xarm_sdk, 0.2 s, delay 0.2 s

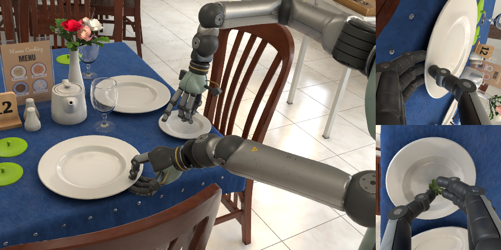R 349 -561 47, 19 6 -98, 91 37 20, 8, tips 0 -13 145, 23 6 146, 0 13 147, -23 80 145. L 611 -375 38, 52 -62 -59, 37 -46 81, 2, tips 0 -7 141, 23 -26 146, 0 -26 146, -23 -26 146. Camera 964 398 731, -46 -71 -53, -87 49 9
right.set_servo_cartesian([348.6, -561.0, 47.1, 168.5, 1.2, 112.0])
right.set_gripper_position(56)
right.move_thumb(0.0, -13.2, 144.8)
right.move_index(23.0, 5.5, 145.5)
right.move_middle(0.0, 12.8, 146.6)
right.move_ring(-23.0, 80.1, 144.7)
left.set_servo_cartesian([611.5, -375.2, 37.7, 126.3, -0.6, 39.7])
left.set_gripper_position(10)
left.move_thumb(0.0, -7.0, 140.6)
left.move_index(23.0, -25.8, 145.5)
left.move_middle(0.0, -26.2, 145.8)
left.move_ring(-23.0, -25.8, 146.0)

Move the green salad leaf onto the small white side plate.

right.set_servo_cartesian([348.6, -563.9, 38.0, 168.5, 1.2, 112.0])
right.set_gripper_position(0)
right.move_thumb(0.0, -4.4, 141.8)
right.move_index(23.0, 1.7, 143.8)
right.move_middle(0.0, 5.9, 144.1)
left.set_servo_cartesian([611.4, -375.0, 38.0, 126.3, -0.6, 39.7])
left.set_gripper_position(1)
left.move_thumb(0.0, -8.0, 140.2)
left.move_index(23.0, -24.3, 144.9)
left.move_middle(0.0, -23.8, 145.2)
left.move_ring(-23.0, -24.7, 145.7)
